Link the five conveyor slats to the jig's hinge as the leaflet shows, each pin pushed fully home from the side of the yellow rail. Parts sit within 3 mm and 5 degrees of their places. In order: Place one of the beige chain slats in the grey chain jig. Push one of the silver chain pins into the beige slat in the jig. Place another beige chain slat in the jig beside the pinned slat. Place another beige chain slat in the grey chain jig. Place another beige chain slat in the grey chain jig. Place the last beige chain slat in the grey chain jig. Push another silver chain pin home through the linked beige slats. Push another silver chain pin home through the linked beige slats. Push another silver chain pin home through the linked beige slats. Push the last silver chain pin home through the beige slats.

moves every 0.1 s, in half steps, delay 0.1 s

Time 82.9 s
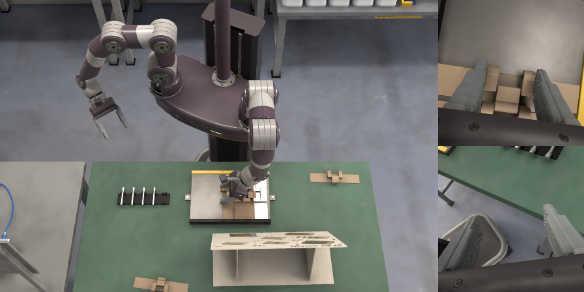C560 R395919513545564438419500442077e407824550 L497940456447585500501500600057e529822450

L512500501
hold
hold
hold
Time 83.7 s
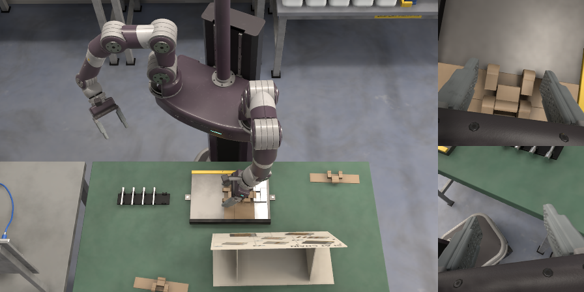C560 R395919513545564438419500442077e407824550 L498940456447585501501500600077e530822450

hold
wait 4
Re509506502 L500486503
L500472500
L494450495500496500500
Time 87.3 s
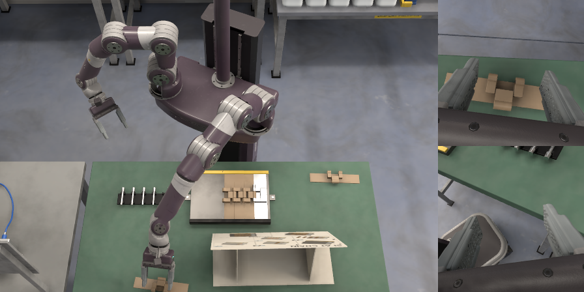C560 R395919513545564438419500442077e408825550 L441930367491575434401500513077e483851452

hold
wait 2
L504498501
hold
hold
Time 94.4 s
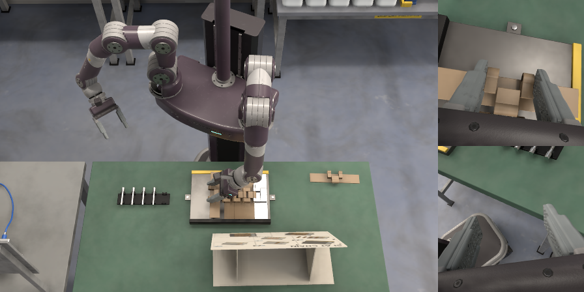C560 R395919514545564438419500442077e408825550 L484936456433574501501500600057e525826471

L501506498e500504490
L501500496e500500490
Le500500493
L501500498
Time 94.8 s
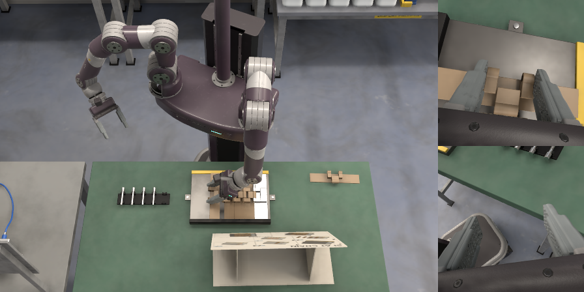C560 R395919513545564438419500442077e408825550 L484937455433574501501500600057e524827469

L502500497
hold
L501498496
L502498494
hold
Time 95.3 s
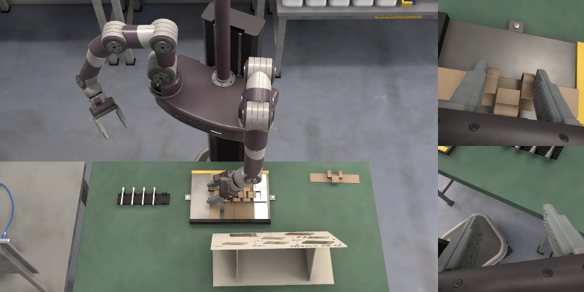C560 R395919514545564438419500442077e408825550 L484937455433574501500499600057e524827469

L501500498
hold
hold
hold
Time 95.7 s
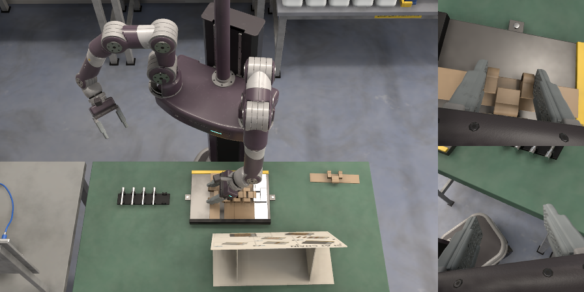C560 R395919514545564438419500442077e408825550 L484937455433574501500500600057e524827469

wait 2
L501500498
L501506498
L503508500
hold
L507500500
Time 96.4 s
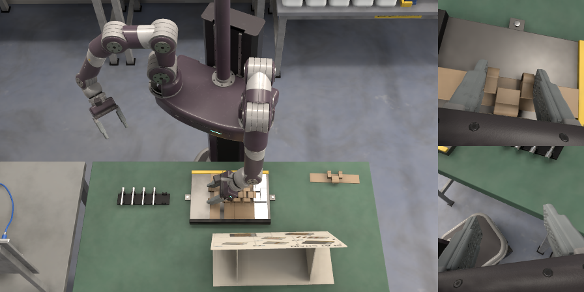C560 R395919513545564438419500442077e408825550 L484939455433574501501500600057e525828469

L510500500
L513500499
L513500499
L513498499
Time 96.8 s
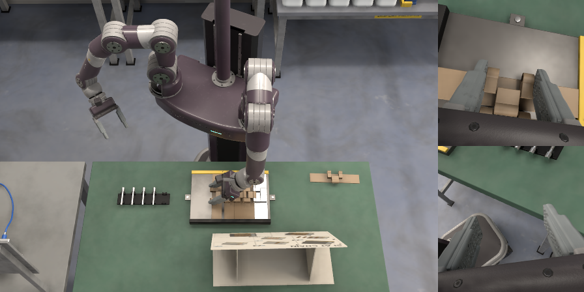C560 R395919514545564438419500442077e408825550 L487939455433574501501500600057e526828468

L512498501
L512500501
L507500500
hold
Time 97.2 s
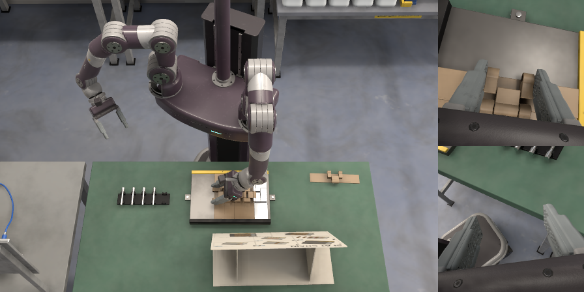C560 R395919513545564438419500442077e408825550 L488939455433574500500500600057e528828468

L502498501500500500500
hold
hold
hold
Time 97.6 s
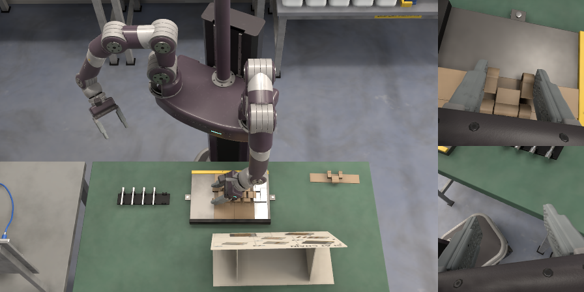C560 R395919513545564438419500442077e408825550 L488939455433574500500500600057e528828468

hold
hold
L503498500500500500520
hold
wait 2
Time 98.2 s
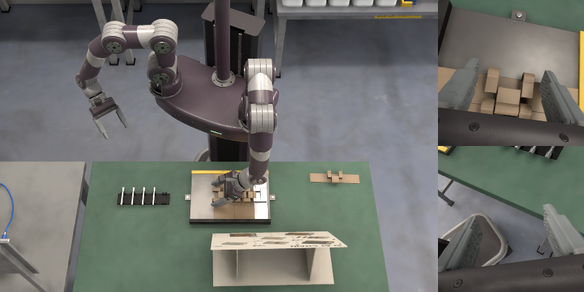C560 R395919513545564438419500442077e408825550 L488939455433574500500500600077e528828468

hold
hold
L500500500
L497500500
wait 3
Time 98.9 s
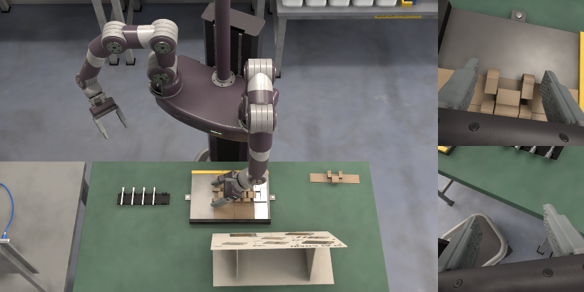C560 R395919513545564438419500442077e408825550 L488939455433574500500500600077e527828468

L502486501
L502470501
L500444500
L501422498
L500406500500502500500
